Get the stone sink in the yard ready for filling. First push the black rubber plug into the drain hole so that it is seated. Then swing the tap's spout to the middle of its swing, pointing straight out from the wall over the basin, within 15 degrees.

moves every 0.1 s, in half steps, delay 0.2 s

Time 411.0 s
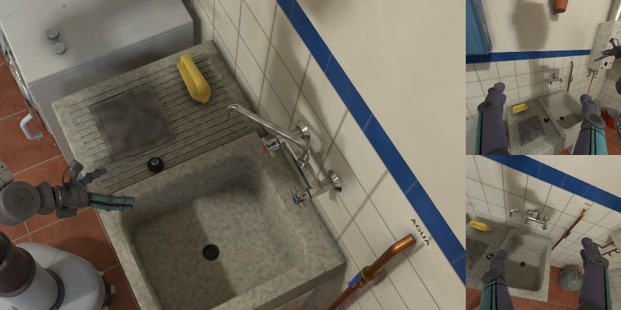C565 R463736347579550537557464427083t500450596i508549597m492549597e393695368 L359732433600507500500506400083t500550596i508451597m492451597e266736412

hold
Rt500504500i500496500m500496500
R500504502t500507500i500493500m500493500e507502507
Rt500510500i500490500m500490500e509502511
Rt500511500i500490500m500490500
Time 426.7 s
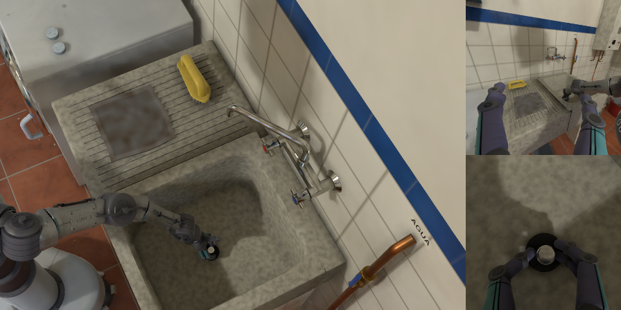C565 R507926373545589488494490401023t500483596i508518597m492516597e446851377 L359801433600507500500506400083t500550596i508451597m492451597e266805412

R500454498t500501500m500500499e501452506 L498454500e500458500
R498450500t500504499e503446510 L498452500e500456500
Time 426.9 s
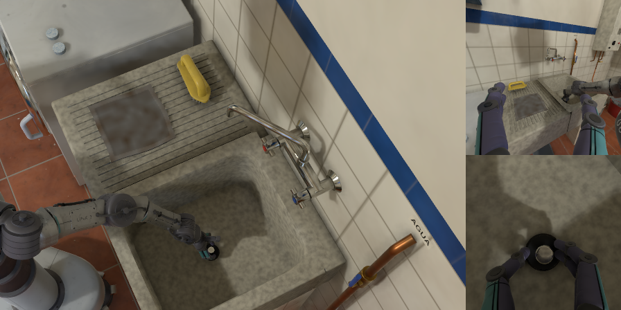C565 R507923372545589488494490401030t500477597i508518597m492519599e446848377 L360797433600507500500506400083t500550596i508451597m492451597e266801412

R500452500t500505499e503448506 L500454498e500458500
R500456500e500456500 L500458498e500458500
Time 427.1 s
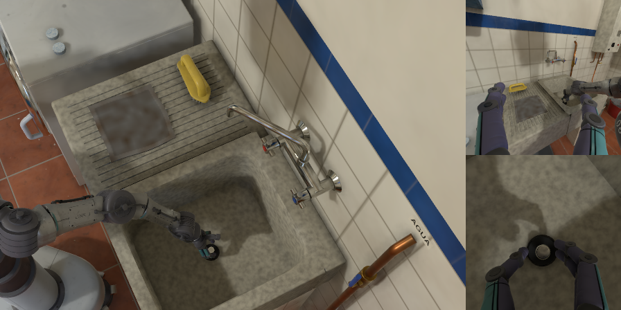C565 R507917373545589488494490401028t500478597i508518597m492518598e446842378 L359791433600507500500506400083t500550596i508451597m492451597e266796412

R500456500e500456500 L500456500e500456500
R500458500e500458500 L500460500e500458500
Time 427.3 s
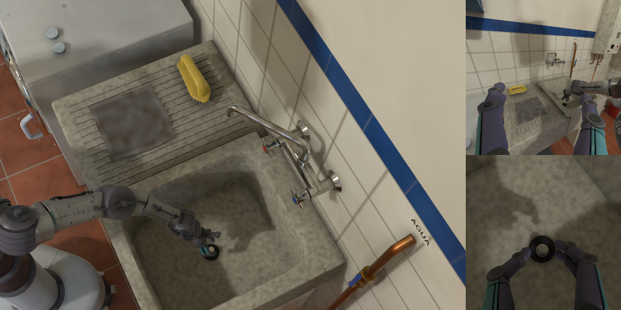C565 R507912373545588488494490401026t500480596i508518597m492518597e447837378 L359787433600507500500506400083t500550596i508451597m492451597e266791412

R500458498e500458500 L500460500e500460500
R500458498e500458500 L500458500e500458500
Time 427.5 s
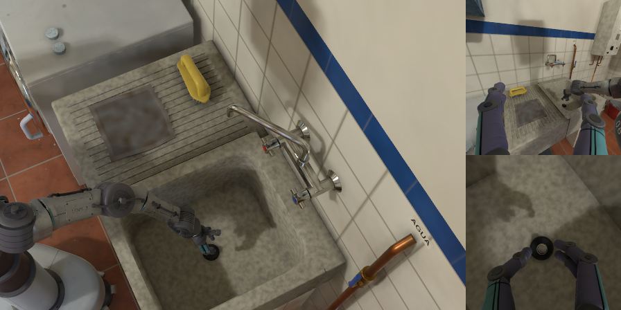C565 R507908373545588488494490401026t500481596i508518597m492518597e447832378 L359782433600507500500506400083t500550596i508451597m492451597e266786412

R500460500e500460500 L500458500e500460500
R500462500e500464500 L500462498e500462500
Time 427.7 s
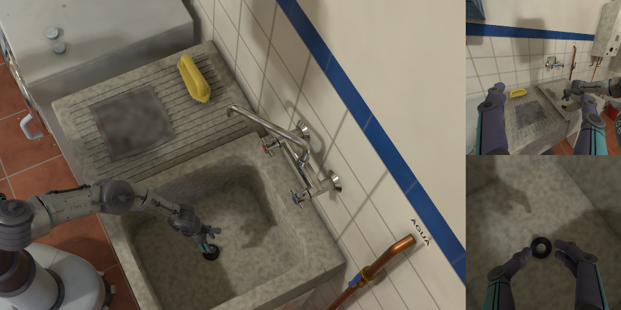C565 R507903372545588488494490401026t500481596i508518597m492518597e447828378 L359778433600507500500506400083t500550596i508451597m492451597e266782412

R500460500e500462500 L500462498e500462500
R498460500e500458500 L500458500e500460500
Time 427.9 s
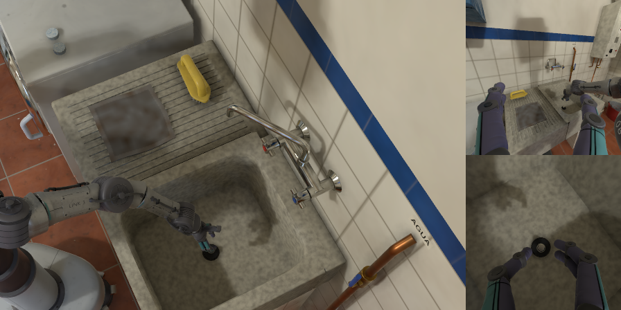C565 R507899372545588488494490401026t500481596i508518597m492518597e447823378 L359773433600507500500506400083t500550596i508451597m492451597e266778412

R498460500e500458500 L500458500e500460500
R500460500e500462498 L500462500e500460500
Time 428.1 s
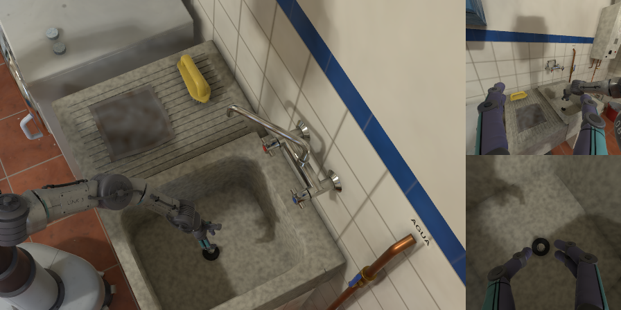C565 R507895372545588488494490401026t500481596i508518597m492518597e447819378 L359769433600507500500506400083t500550596i508451597m492451597e266773412

R500460500e498462498 L500462500e500460500
R500458500e500460500 L500458500e500458500
